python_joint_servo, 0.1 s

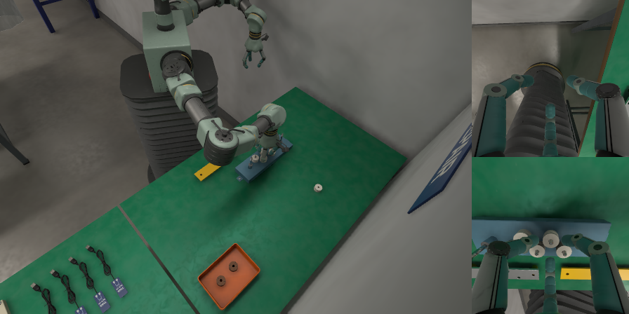R joints 107 80 -120 122 -122 92 12, 359 -416 879, 1 0 -100, -100 -3 -1, 43, tips 0 -30 146, 25 15 146, -26 14 146. L joints 96 36 -94 115 -120 105 15, 440 137 949, 0 0 -100, 86 -52 0, 61, tips 0 38 146, 33 -19 146, -33 -19 147. Torso joints 346. Base. Camera 46 -1039 1787, 16 56 -81, 97 -22 4
right.servo_j([1.859, 1.395, -2.086, 2.122, -2.133, 1.599, 0.217])
right.gripper.move(0.043)
right.move_thumb(0.000, -0.030, 0.146)
right.move_index(0.025, 0.015, 0.146)
right.move_middle(-0.026, 0.014, 0.146)
left.servo_j([1.672, 0.621, -1.648, 2.003, -2.088, 1.839, 0.254])
left.gripper.move(0.061)
left.move_thumb(0.000, 0.038, 0.146)
left.move_index(0.033, -0.019, 0.146)
left.move_middle(-0.033, -0.019, 0.147)
torso.move(0.346)
base.move(0.000, 0.000, 0.000)

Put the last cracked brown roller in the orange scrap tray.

right.servo_j([1.940, 1.289, -2.147, 2.098, -2.067, 1.587, -0.076])
right.gripper.move(0.035)
right.move_thumb(0.000, -0.026, 0.145)
right.move_index(0.019, 0.012, 0.144)
right.move_middle(-0.020, 0.011, 0.144)
left.servo_j([1.674, 0.621, -1.647, 2.001, -2.086, 1.840, 0.251])
left.move_thumb(0.000, 0.039, 0.146)
left.move_index(0.034, -0.019, 0.146)
left.move_middle(-0.033, -0.020, 0.147)
torso.move(0.344)
